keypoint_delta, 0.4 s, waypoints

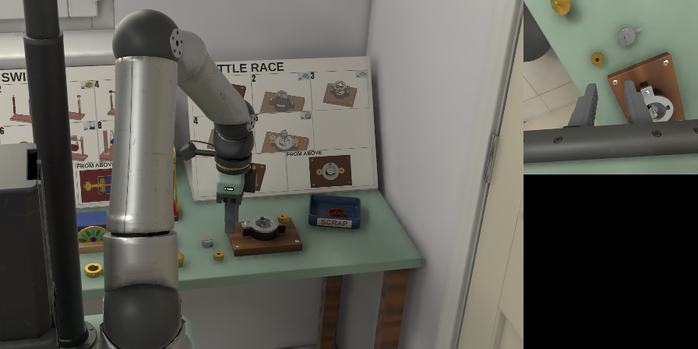R -21 917 1433, 0 100 0, 10 0 99, 32. Camera 995, 2 49 87, 100 -4 0

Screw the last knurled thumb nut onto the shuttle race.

R478526486541501513458501484
